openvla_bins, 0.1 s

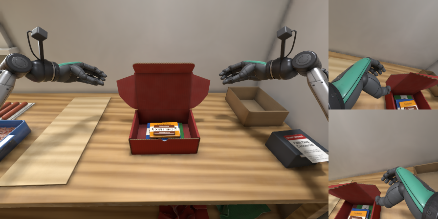R 228 -118 553, -84 37 40, 15 -55 82, 49, tips 15 15 124, 21 80 125, 4 79 125, -13 79 122, -28 84 110. L -232 -111 542, 83 34 43, 20 54 -81, 44, tips 15 -17 124, 21 -76 125, 4 -77 125, -12 -77 122, -27 -79 109. Base. Head -1 27. Camera 1309, 0 -82 -57

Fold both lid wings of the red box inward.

124 128 130 128 128 128 126 128 131 128 128 127 128 128 128 128 128 128 128 128 127 128 132 128 131 128 128 129 116 128 128 128 128 128 128 128 128 128 128 128 128 128 128 128 128 128 128 128 128
